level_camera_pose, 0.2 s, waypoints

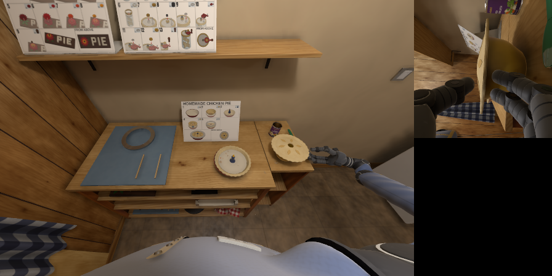R 664 739 523, -93 -1 36, -1 100 0, 24, tips 0 -24 176, 15 22 178, -15 22 178. Base. Head 0 49. Camera 837, -1 75 66, 100 1 0
R666685381407499536499600500024t500500500i500500500m500500500 B500500500 E500500

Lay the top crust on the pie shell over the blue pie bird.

R663685382407500536499600500019t500505499i500497499m500497499
